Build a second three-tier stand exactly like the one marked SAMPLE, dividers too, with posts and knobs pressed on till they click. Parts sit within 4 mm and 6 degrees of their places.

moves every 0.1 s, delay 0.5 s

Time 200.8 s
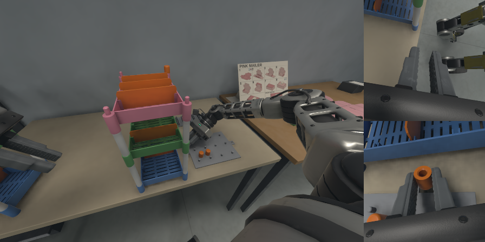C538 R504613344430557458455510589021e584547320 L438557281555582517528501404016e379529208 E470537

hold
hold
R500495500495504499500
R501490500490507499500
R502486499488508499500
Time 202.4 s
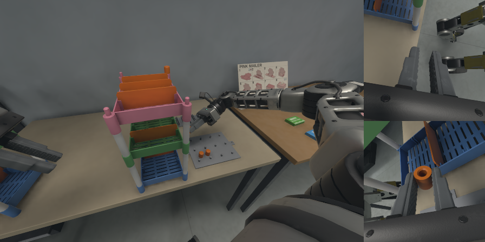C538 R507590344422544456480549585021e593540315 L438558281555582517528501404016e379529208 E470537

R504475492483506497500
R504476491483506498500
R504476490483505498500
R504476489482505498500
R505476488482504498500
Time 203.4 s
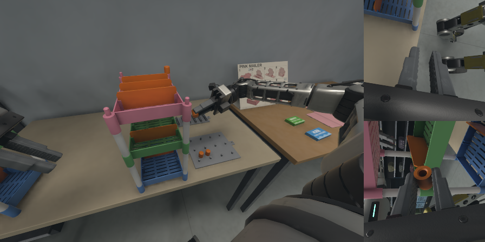C538 R511563335414523455504592540021e604537305 L438558281555582517528501404016e379529208 E470537

R504481485482502498500
R504481485482502498500
R504481486482502498500e506505487
R503482487482501498500e505506488
R502482487482501498500e505504489
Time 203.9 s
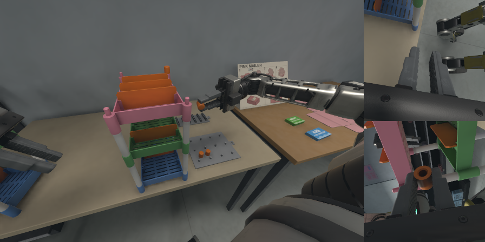C538 R514550328411513456511599507021e610538297 L438558281555582517528501404016e379529208 E470537

R502483487482500498500e505503489
R501484487482500498500
R500485488482500498500
R498485489482499498500
R496486489482499499500
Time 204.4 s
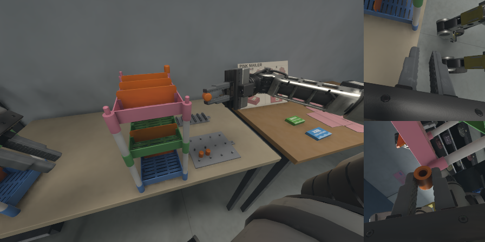C538 R516539320410502456515595473021e614539290 L438557281555582517528501404016e379529208 E470537

R493489491482499499500
R491492492482499498500
R489495494482498498500
R488497496482497498500
R487498497482497498500
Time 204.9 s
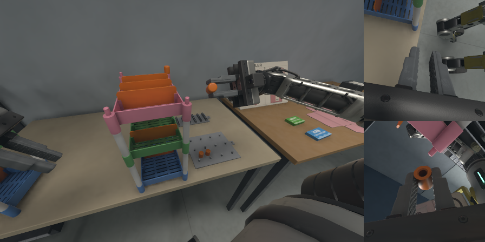C538 R516531313410491458519579443021e616541285 L438558281555582517528501404016e379529208 E470537

R488499497483497499500
R490500497483497499500
R490500498482497498500
R491500498482496498500
R492501499483495499500
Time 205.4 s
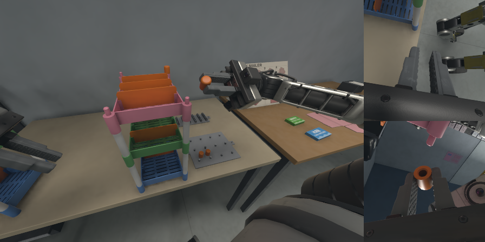C538 R511527309411480460524554420021e616540286 L438558281555582517528501404016e379529208 E470537

R493501499484495500500
R494501499485496499500
R496501499488497499500
R498501499492498500500
R499500500
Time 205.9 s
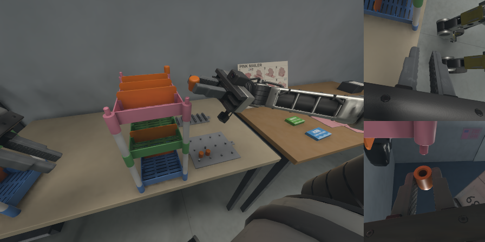C538 R505526308412470462531524408021e614539289 L438558281555582517528501404016e379529208 E470537

hold
hold
hold
R500504500
R500508500501499499500
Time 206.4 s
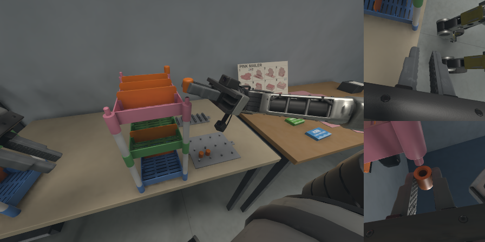C538 R503527307415462465538501407021e613539292 L438558281555582517528501404016e379529208 E470537

R500510500
R500511500
R500512500
R500512500
R500514500
R501514500
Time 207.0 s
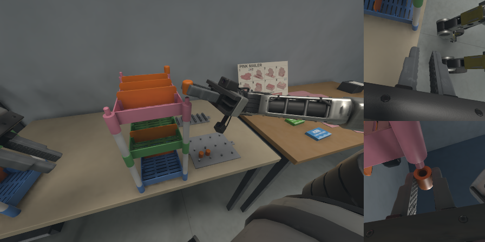C538 R503528307415462464539501408021e612539293 L438558281555582517528501404016e379529208 E470537

R501512501
hold
R500507501
R500503501
R500499501
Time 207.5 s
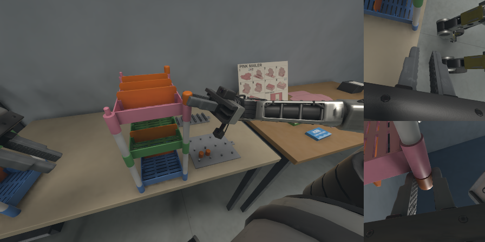C538 R503534307415462464539501408021e612539294 L438558281555582517528501404016e379529208 E470537

R499496501
R500496500
hold
R500499500500501500500
hold
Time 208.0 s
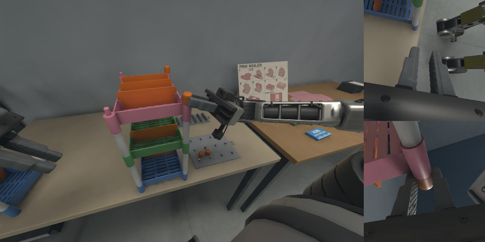C538 R503534307415461464539501408021e611539295 L438558281555582517528501404016e379529208 E470537

hold
R500501500
R500503500
R500503501
R500502501500500500510
hold
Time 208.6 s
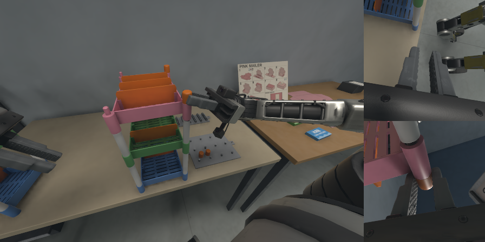C538 R503533307414463464539500408021e612539294 L438558281555582517528501404016e379529208 E470537

hold
hold
R501500500
R504499501
R508498503
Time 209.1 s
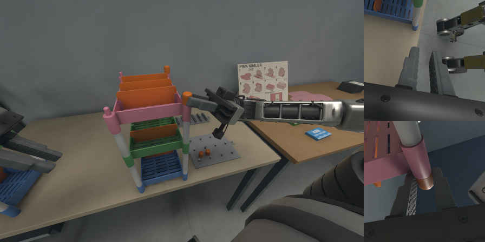C538 R503534307415462463539501408031e611539294 L438558281555582517528501404016e379529208 E470537

R513499505
R517499507501501500505
R517500508506502500500e506504486
R517502508512504500500
R516504508516505500500
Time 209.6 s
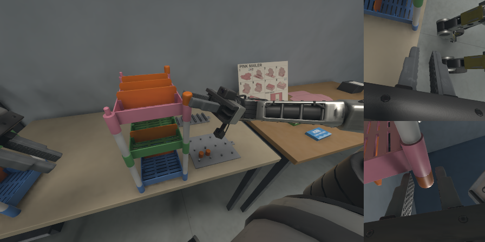C538 R504534308415463464539501408031e612539294 L438558281555582517528501404016e379529208 E470537

R515506508517505500500
R513508508518505500500
R512510509518505500500
R511511509518504500500
R510512508519504499500
